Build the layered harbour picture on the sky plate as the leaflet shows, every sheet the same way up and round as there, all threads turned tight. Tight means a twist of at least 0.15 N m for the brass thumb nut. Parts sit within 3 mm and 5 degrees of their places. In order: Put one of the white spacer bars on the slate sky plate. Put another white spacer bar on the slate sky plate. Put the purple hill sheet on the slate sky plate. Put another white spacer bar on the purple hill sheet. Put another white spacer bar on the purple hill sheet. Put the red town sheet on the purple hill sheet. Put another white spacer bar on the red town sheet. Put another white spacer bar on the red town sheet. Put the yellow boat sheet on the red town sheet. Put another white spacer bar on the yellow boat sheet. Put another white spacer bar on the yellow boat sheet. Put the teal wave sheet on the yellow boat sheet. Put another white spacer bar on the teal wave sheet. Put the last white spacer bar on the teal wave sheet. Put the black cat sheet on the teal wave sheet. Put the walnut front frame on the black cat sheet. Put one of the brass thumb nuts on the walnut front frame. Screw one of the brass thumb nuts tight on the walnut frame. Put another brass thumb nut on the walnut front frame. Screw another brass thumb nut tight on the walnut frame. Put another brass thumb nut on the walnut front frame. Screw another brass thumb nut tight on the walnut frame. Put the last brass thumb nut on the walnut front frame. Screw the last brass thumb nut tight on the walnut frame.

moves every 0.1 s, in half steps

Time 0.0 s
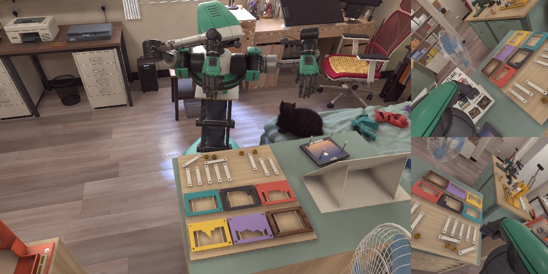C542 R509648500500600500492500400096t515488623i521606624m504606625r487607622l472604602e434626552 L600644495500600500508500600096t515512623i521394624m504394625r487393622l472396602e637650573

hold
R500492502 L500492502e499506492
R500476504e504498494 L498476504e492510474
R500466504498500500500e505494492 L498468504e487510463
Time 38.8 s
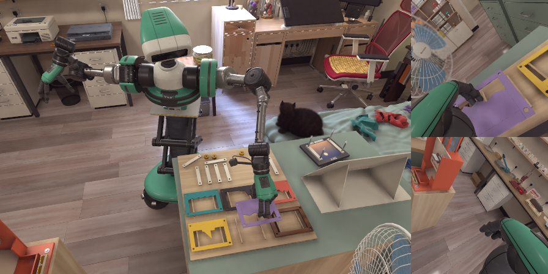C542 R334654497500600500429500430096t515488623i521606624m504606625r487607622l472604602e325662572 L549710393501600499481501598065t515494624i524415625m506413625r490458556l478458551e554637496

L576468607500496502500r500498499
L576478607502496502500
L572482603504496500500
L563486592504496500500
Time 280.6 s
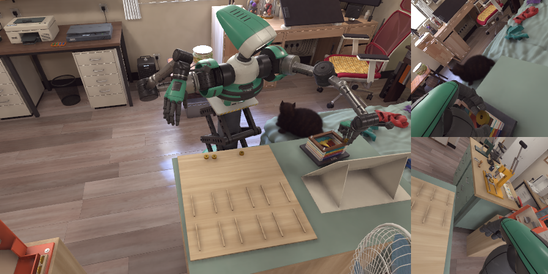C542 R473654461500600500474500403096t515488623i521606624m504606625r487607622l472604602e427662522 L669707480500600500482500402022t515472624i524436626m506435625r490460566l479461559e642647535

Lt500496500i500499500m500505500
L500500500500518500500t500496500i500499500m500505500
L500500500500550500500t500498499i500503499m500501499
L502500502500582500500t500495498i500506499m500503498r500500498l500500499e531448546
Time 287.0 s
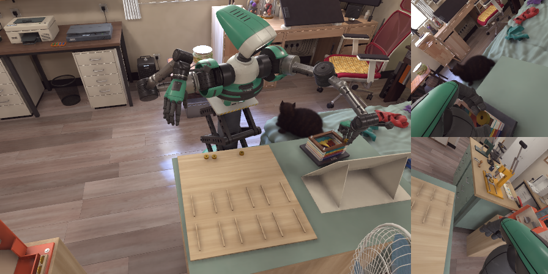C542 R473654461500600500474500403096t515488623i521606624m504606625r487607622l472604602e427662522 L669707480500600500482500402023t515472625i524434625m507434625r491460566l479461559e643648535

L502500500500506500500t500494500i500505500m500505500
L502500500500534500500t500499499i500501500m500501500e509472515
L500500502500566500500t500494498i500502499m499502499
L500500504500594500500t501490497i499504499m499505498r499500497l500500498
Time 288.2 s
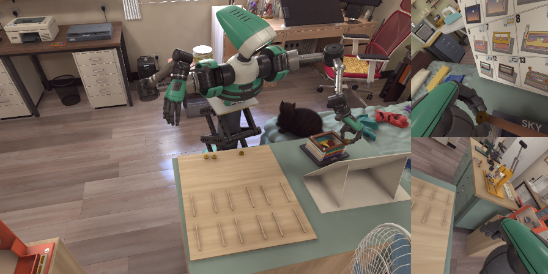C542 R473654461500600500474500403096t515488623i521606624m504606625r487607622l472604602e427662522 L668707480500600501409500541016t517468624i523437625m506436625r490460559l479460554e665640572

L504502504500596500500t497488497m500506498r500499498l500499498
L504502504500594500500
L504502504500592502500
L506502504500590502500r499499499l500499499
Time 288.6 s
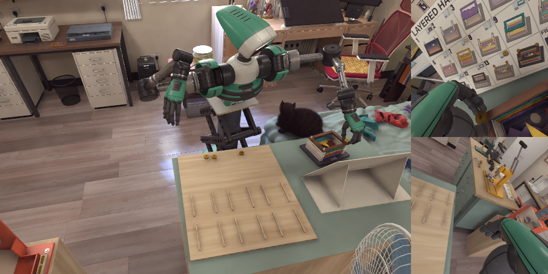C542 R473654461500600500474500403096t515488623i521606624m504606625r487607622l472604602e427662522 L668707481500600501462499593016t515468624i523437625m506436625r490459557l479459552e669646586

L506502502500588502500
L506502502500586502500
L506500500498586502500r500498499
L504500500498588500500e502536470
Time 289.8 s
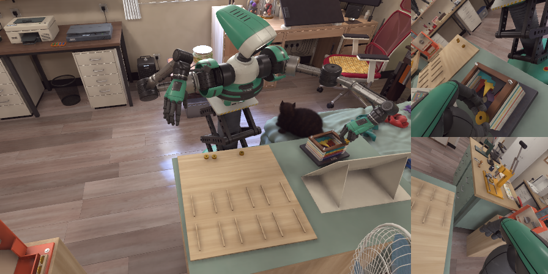C542 R474654461500600500474500403096t515488623i521606624m504606625r487607622l472604602e427662522 L670707481500600500600500500016t515468625i523438625m506436625r490457556l478459551e658657551

hold
hold
Lt498491497i500504499m500505498
L500498498500494502500t499497499i500501499m500502499
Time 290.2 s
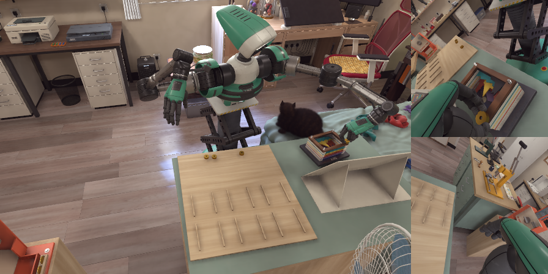C542 R473654461500600500474500403096t515488623i521606624m504606625r487607622l472604602e427662522 L670707481500600500600500499017t515469625i524438625m506436625r490457556l478459551e658657550

L500496498500466500500t500501500i500499500m500499500
L500494500500432500500t500501500i499498500m500499500
L500494502500402500500t500501500m500498500
L500496502498388502500t500502500i500498500m500498500e547492625
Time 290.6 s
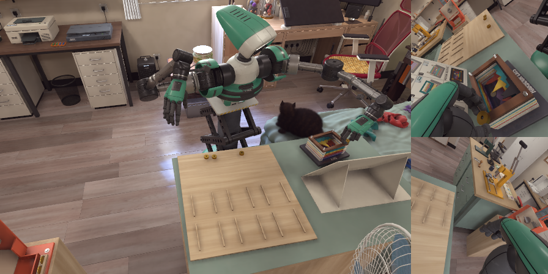C542 R473654461500600500474500403096t515488623i521606624m504606625r487607622l472604602e427662522 L670706480501600501587498549021t515471625i523435625m506434625r490457556l478459551e665657564

L500498502498384502500t500506500i500496500m500496500r500501501l500501501
L498500502498388502500t500505500i500495500m500497500r500500503l500501504
L498500500498396500500i500498500r500501505l500501503e510484581
L498500500498404500500r500503505l501501506
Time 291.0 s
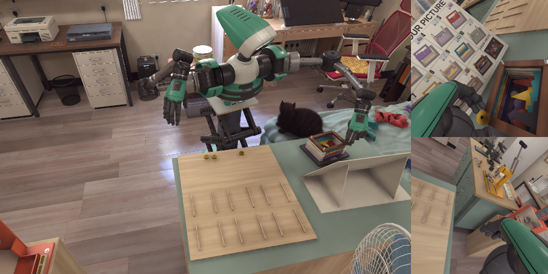C542 R473654461500600500474500403096t515488623i521606624m504606625r487607622l472604602e427662522 L669706481500600501528499596030t515476625i523431625m506431625r490458560l478460554e670654584

L500500500498410500500r500502505
L500500500498410500500r500501504l501501504
L500498500498408498500r500500502
L500500500500402498500t500499500r500500502
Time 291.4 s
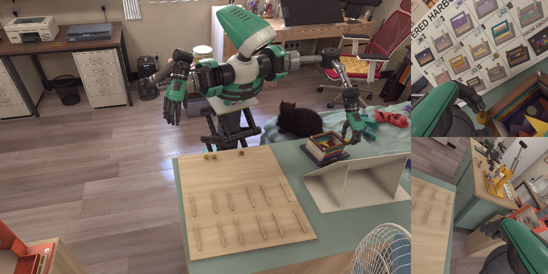C542 R473654461500600500474500403096t515488623i521606624m504606625r487607622l472604602e427662522 L669706481499600500464500593030t515476625i523431625m506431625r490460564l479461559e670652588

L502500498500392498500r500500502
L502500498500382498500
L502500498500378498500
L502500498502378498500e470482394
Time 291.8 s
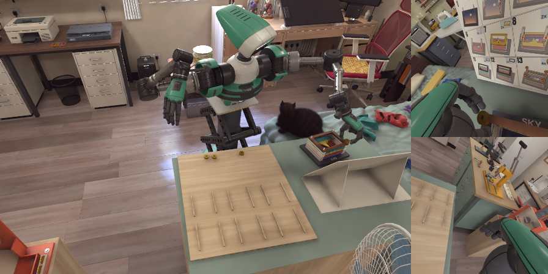C542 R473654461500600500474500403096t515488623i521606624m504606625r487607622l472604602e427662522 L669706480499600499407500537029t515475625i523431625m506431625r490460566l479461559e668649576

L502498498502380498500
L500498500502380500500e454490395
L498498500502380500500e446494398
L500500500504380500500e437488404
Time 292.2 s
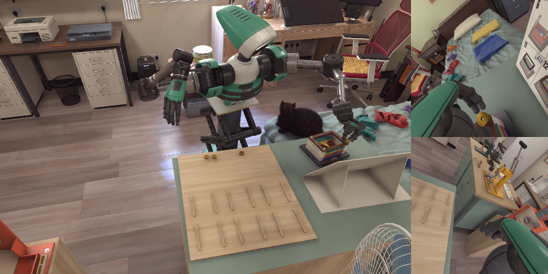C542 R473654461500600500474500403096t515488623i521606624m504606625r487607622l472604602e427662522 L669706480500600498407499464029t515475625i523431625m506431625r490460566l479461559e660647555

L500502500504380500500e431494409
L500498498502384500500e430500419
L498502500500390500500e435512431
L498500500500418500500e446510448
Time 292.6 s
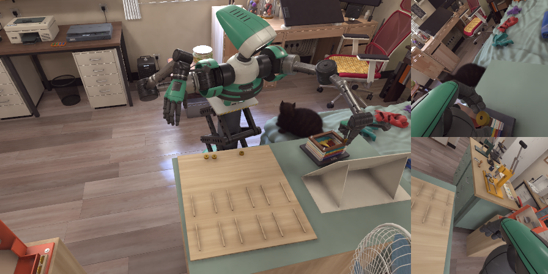C542 R473654461500600500474500403096t515488623i521606624m504606625r487607622l472604602e427662522 L669707480500600500472500404029t515475625i523431625m506431625r490460566l479461559e646647538

L500498500500460500500
hold
hold
L500500500500500500500
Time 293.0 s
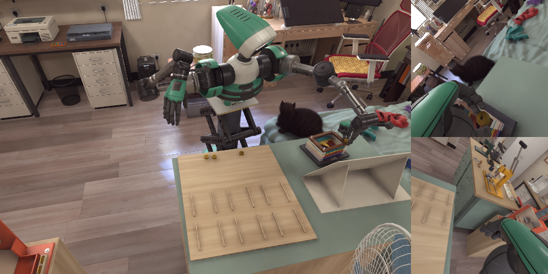C542 R473654461500600500474500403096t515488623i521606624m504606625r487607622l472604602e427662522 L669707480500600500482500402029t515475625i523431625m506431625r490460566l479461559e642647535

hold
hold
Lt500494500i500504500m500505500
hold
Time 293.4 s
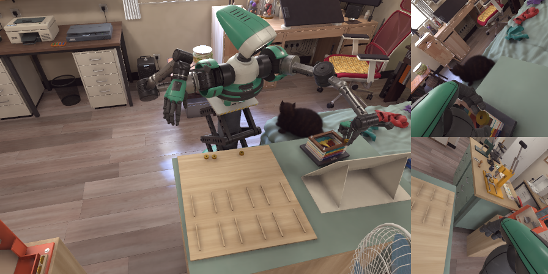C542 R473654461500600500474500403096t515488623i521606624m504606625r487607622l472604602e427662522 L669707480500600500482500402024t515472625i523433625m506433625r490460566l479461559e642648534

Lt500494500i500504500m500505500
L500500500500506500500t500495500i500504500m500505500
L500500502500534500500t500500499i500504500m500501500
L500500502500568500500t500496499i500501500m500502499
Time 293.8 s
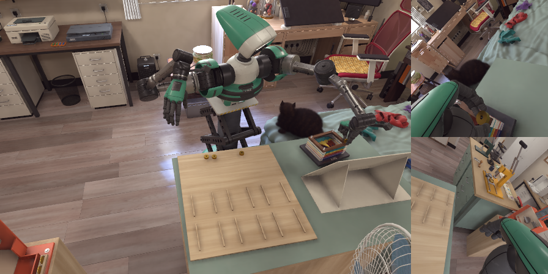C542 R473654461500600500474500403096t515488623i521606624m504606625r487607622l472604602e427662522 L669707480500600500466500406020t515471625i524436626m506436626r490460566l479461559e644646536

L502502502500594500500t500491497i500503499m500504498r500500498l500500499e538448551
L500500502500608500500t501485496i499505498m500505498r500500497l501500497
L500500504502614500500m500505498
L502502504502616500500i499505498m500506498r500500497l501499497
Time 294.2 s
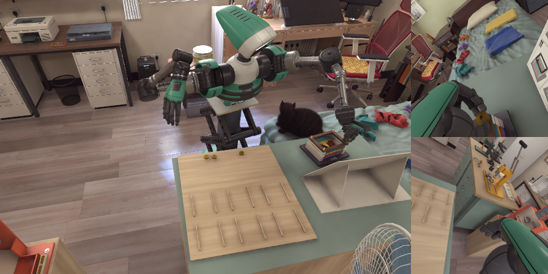C542 R473654461500600500474500403096t515488623i521606624m504606625r487607622l472604602e427662522 L669707480500600500410500457017t516469624i523437625m506437625r490460563l479461557e652636549

L502502502502614500500r500500497l500500497e561506594
L502502502500610500500t500486496m500505498
L502502502500604500500t499486496r500500497l500500498
L500502502500600502500e543534593
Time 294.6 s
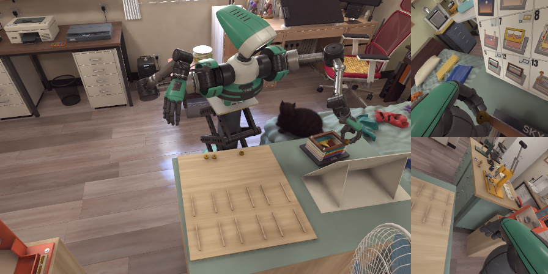C542 R473654461500600500474500403096t515488623i521606624m504606625r487607622l472604602e427662522 L669707480500600501406500533017t517469624i524437625m506437625r490460560l479461554e663638567

L502502502500596502500r500499497l500499498
L504502502500594500500
L502502502500594500500
L502502502500592502500t499488496r500499498l500499499
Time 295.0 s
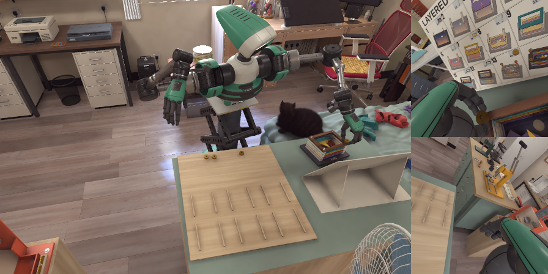C542 R473654461500600500474500403096t515488623i521606624m504606625r487607622l472604602e427662522 L669707481501600501448500586017t516468624i524436625m506436625r490459557l479460552e669645583

L502502500500590502500e505520536
L502502500500588502500
L502500500500586502500r499498499l500499499
L502500500498584502500
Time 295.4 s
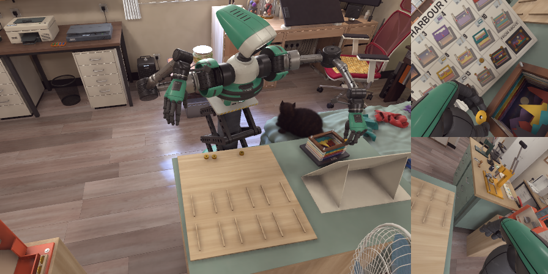C542 R473654461500600500474500403096t515488623i521606624m504606625r487607622l472604602e427662522 L669707481501600501508499600017t516468624i524436625m506436625r490457556l478458551e670649588

L502500500498588502500e502538472
L502500500500598502500e498546448
L500500500500608500500
L500500500500614500500
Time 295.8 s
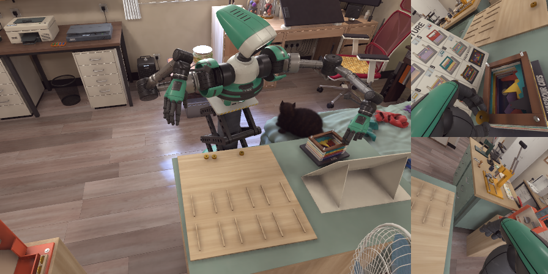C542 R474654461500600500474500403096t515488623i521606624m504606625r487607622l472604602e427662522 L670707481500600500571500570017t516468624i524436625m506436625r490457556l478458550e669656578

L500498498500616500500
L500498498502612500500
L498498500502600500500e437492376
L498498500502562500500
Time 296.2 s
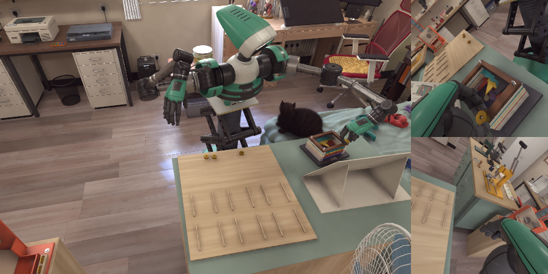C542 R474654461500600500474500403096t515488623i521606624m504606625r487607622l472604602e427662522 L670707480499600499600501504017t516469624i524437625m506437625r490457556l478458550e660658554

L498496500502524498500
hold
hold
Lt499490498i499504499m500504499
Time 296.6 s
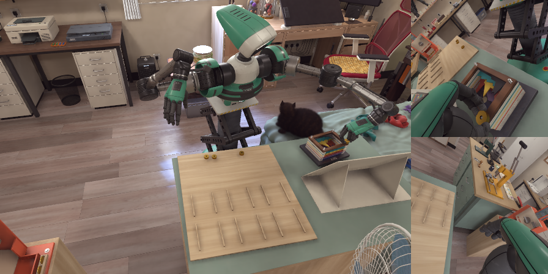C542 R474654461500600500474500403096t515488623i521606624m504606625r487607622l472604602e427662522 L670707480499600499600501499017t516469624i524437625m506437625r490457556l478458550e658657550

L498498500502494498500t500497500i500501500m500501500
L500494500502466498500t500501500i500499500m500499500
L500492500500432500500m500498500
L500494502500404500500t500501499i500498500m500498500e555490616
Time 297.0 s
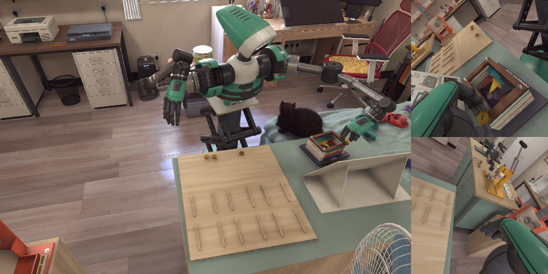C542 R473654461500600500474500403096t515488623i521606624m504606625r487607622l472604602e427662522 L669707480501600500597499523020t516471625i524435625m506436625r490457556l478458550e662657557

L500496504500388500500t500501499i500497500m500497500
L498498504498384500500t501502500i500496500m500497500
L498500502496388500500t500503500i500499500m500497500
L498500502496396500500i500499500r500501502l500501501e512486577
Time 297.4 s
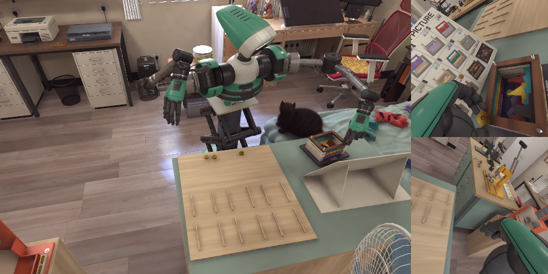C542 R473654461500600500474500403096t515488623i521606624m504606625r487607622l472604602e427662522 L669706481501600501544499590026t516474624i524432625m506432625r490457556l478458551e670655581

L500500500498402500500t499502500r500502506l501502505
L500500500498406500500m500499500r500502504l501503505
L498500500498408500500r500502507l501501506
L498500500498408500500i500499500
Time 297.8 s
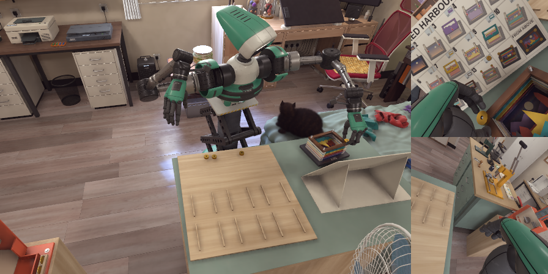C542 R473654461500600500474500403096t515488623i521606624m504606625r487607622l472604602e427662521 L669706481500600501486499599028t515475624i524432625m506431625r490459561l479461556e670652589

L500500500500402498500r500501505l500500503
L500500498500390498500r500500502
L500500498500382498500l500500501
L502498498500380498500
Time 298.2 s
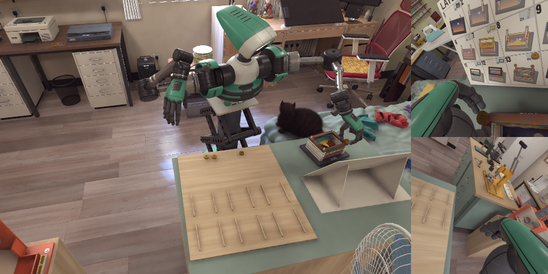C542 R473654461500600500474500403096t515488623i521606624m504606625r487607622l472604602e427662521 L669706480499600499416500554029t515475624i524431625m506431625r490460566l478461559e669650580

L502498498502380498500e468482392
L500500498502380500500e458480389
L500498500502380500500
L498502502504380500500e447500400
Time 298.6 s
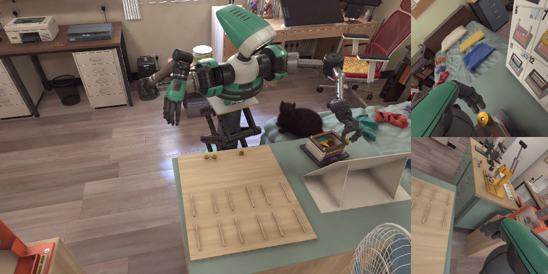C542 R473654461500600500474500403096t515488623i521606624m504606625r487607622l472604602e427661522 L669706480499600498404499472029t515475624i524431625m506431625r490460566l478461559e662647559

L498502500504380500500e435486400
L500500498502380500500e431490409
L500498498502384500500e432508421
L498504500502392502500e433518431
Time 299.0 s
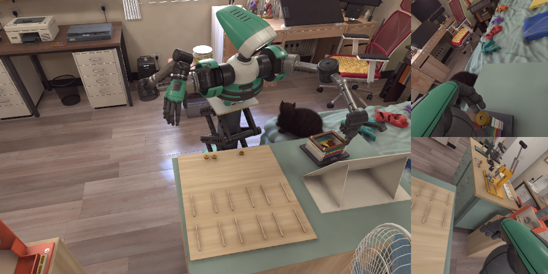C542 R473654461500600500474500403096t515488623i521606624m504606625r487607622l472604602e427662522 L669707480500600500458500409029t515475624i524431625m506431625r490460566l478461559e649646541

L498502500500422500500e446510448
L500498500500464500500
L500498500500492500500
L500500502500500500500
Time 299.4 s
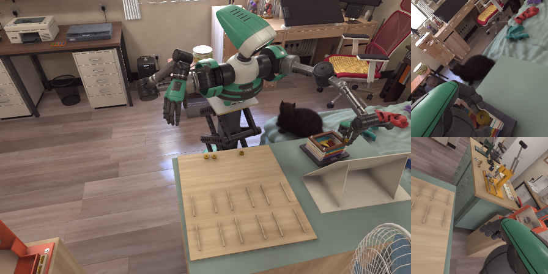C542 R473654461500600500474500403096t515488623i521606624m504606625r487607622l472604602e427662522 L669707480500600500482500402029t515475624i524431625m506431625r490460566l478461559e642648534

hold
Li500499500
L500500500t500496500i500505500m500505500
Li500510500
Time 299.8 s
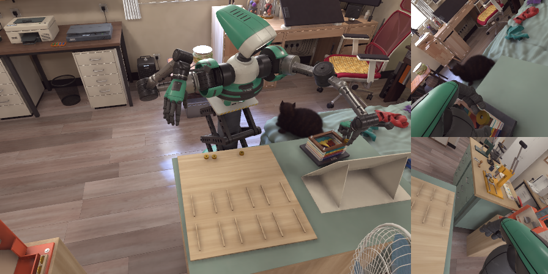C542 R473654461500600500474500403096t515488623i521606624m504606625r487607622l472604602e427662522 L669707480500600500482500402025t515473624i524433625m506433625r490460566l478461559e642648534

Lt500496500m500505500
Lt500496500i500501500m500501500
L500500500500522500500i500498500m500499500
L500500500500556500500t499500500i499502500m500501500
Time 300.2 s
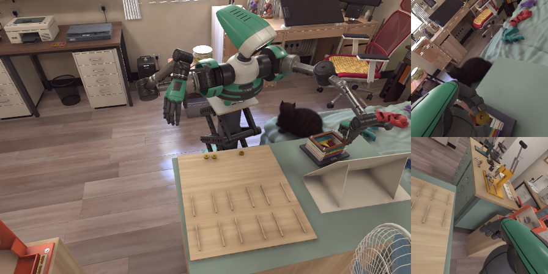C542 R473654461500600500474500403096t515488623i521606624m504606625r487607622l472604602e427662522 L669707480500600500471500404020t516470624i524435626m506434626r490460566l478461559e643647535

L500500502500588500500t500497499i499506499m500504499r500500499e536446548
L500500504500608500500t500491497i499508498m500507498r500500497l501500497
L500500504500616500500t501488496
L500500504502618500500t500487496r500500497
